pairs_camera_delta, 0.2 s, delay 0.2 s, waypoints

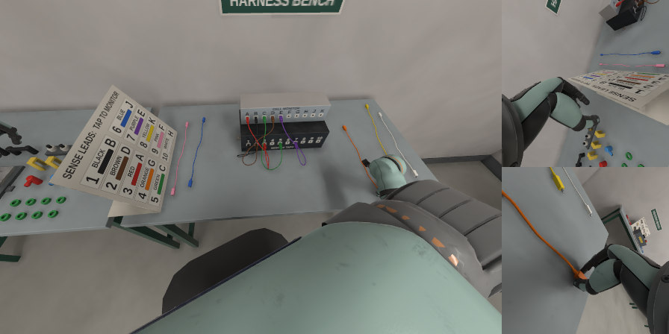R 527 110 672, 0 68 73, 100 -5 5, 4, tips 13 28 104, 14 51 104, 6 37 56. L -513 -42 349, -25 47 85, -31 79 -53, 15, tips 13 -20 104, 13 -59 105, 5 -36 62. Base. Head -26 55. Camera 627, 1 -55 -83

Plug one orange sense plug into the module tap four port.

R: position x=+1 y=-5 z=-7 grip=-2 thumb thumb_x=+0 thumb_y=+3 thumb_z=+0 index index_x=+0 index_y=-2 index_z=+0 middle middle_x=+0 middle_y=+1 middle_z=+0 | L: position x=+0 y=+0 z=+0 rotation rx=+0.1 ry=+0.4 rz=-0.3 grip=+1 thumb thumb_x=+0 thumb_y=+1 thumb_z=+1 index index_x=+0 index_y=+0 index_z=+0 middle middle_x=+0 middle_y=-1 middle_z=+0 | base forward=+0 left=+0 turn_left=+0.0 | head pan=-0.6 tilt=-0.1
